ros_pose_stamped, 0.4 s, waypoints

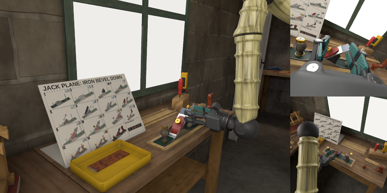R 714 -252 120, 79 -62 -5, -61 -78 13, 59. Base. Camera 773 658 426, 17 -95 -26, -98 -18 3
pose: {position: {x: 0.7140, y: -0.2519, z: 0.1200}, orientation: {x: 0.699, y: -0.192, z: 0.635, w: 0.267}}
gripper: {position: 0.0595}
base: {forward: 0.0000, left: 0.0000, turn_left: 0.000}

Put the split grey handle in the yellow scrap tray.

pose: {position: {x: 0.6550, y: -0.3476, z: 0.0860}, orientation: {x: 0.702, y: -0.163, z: 0.636, w: 0.275}}
